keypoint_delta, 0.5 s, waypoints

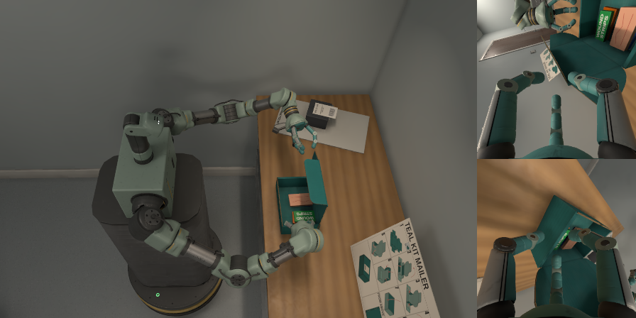R 238 1408 636, -2 83 56, -2 -56 83, 46, tips 0 -31 147, 28 14 146, -27 16 147. L 274 1245 918, 30 26 -92, -35 92 14, 44, tips 0 30 147, 26 -15 146, -26 -16 147. Base. Camera 2356, 0 82 57, 100 0 0

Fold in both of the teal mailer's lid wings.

R496432445490492518532494502t500501500i499501500m501499500 L504479525480517505532538519t500500500i500500500m499500500 B500500500
